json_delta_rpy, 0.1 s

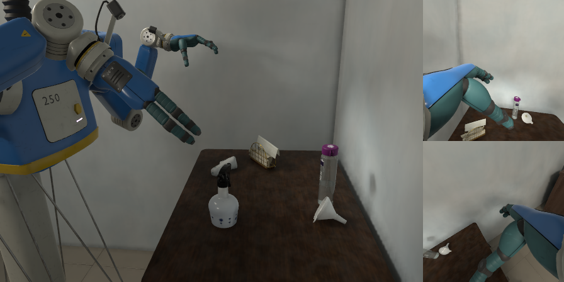R 515 -176 457, 34 68 -65, 73 -63 -28, 96, tips 15 -36 106, 21 131 107, 4 130 108. L 354 466 479, 64 -50 -58, -75 -55 -36, 96, tips 15 12 123, 21 -106 124, 4 -106 125. Camera 744 -700 612, -28 89 -35, 96 28 -4

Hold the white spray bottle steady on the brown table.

{"right": {"position": {"x": -0.2, "y": 2.7, "z": -4.1}, "rotation": {"roll": 0.3, "pitch": -0.4, "yaw": 0.5}, "thumb": {"thumb_x": 0.0, "thumb_y": 6.2, "thumb_z": 5.2}, "index": {"index_x": 0.0, "index_y": -6.7, "index_z": 5.5}, "middle": {"middle_x": 0.0, "middle_y": -6.1, "middle_z": 5.1}}, "left": {"position": {"x": 1.3, "y": -2.3, "z": -1.8}, "rotation": {"roll": 0.8, "pitch": -0.4, "yaw": -1.3}, "grip": 0.89, "thumb": {"thumb_x": 0.0, "thumb_y": -5.5, "thumb_z": 0.5}, "index": {"index_x": 0.0, "index_y": 6.0, "index_z": 0.5}, "middle": {"middle_x": 0.0, "middle_y": 6.0, "middle_z": 0.0}}}
